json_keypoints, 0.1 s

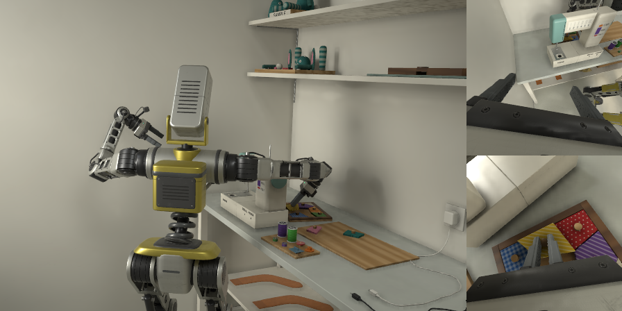R 503 -396 50, -3 62 -79, 100 5 0, 14. L 489 238 317, 28 -77 -57, -96 -18 -23, 110. Base. Camera -1688 -405 646, 98 13 -17, 14 -99 3
{"right": {"points": [507.2, -470.1, 144.7, 486.2, -397.0, 50.3, 520.5, -395.4, 50.2]}, "left": {"points": [455.0, 330.2, 385.5, 426.7, 225.9, 302.1, 551.0, 249.2, 332.1]}, "base": [0.0, 0.0, 0.000]}

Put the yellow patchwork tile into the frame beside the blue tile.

{"right": {"points": [507.2, -469.8, 138.3, 493.4, -396.5, 43.8, 513.4, -395.5, 43.8]}, "left": {"points": [455.0, 330.3, 385.4, 426.7, 226.0, 302.1, 551.0, 249.3, 332.1]}, "base": [-0.1, 0.0, 0.000]}
